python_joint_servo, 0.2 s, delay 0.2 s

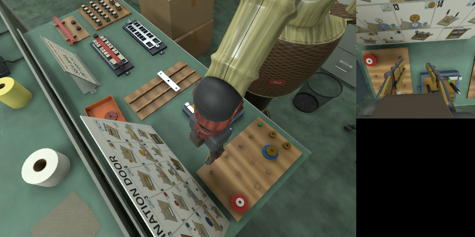R joints 24 29 28 82 -1 41 15, 598 -258 99, -1 -1 -100, -62 -78 1, 63. Torso joints 310. Base. Camera 784 -268 635, -44 -15 -88, -24 97 -4
arm.servo_j([0.423, 0.500, 0.496, 1.428, -0.016, 0.722, 0.262])
arm.gripper.move(0.063)
torso.move(0.310)
base.move(0.000, 0.000, 0.000)

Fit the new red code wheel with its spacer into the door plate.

arm.servo_j([0.283, 0.585, 0.455, 1.324, 0.003, 0.781, 0.369])
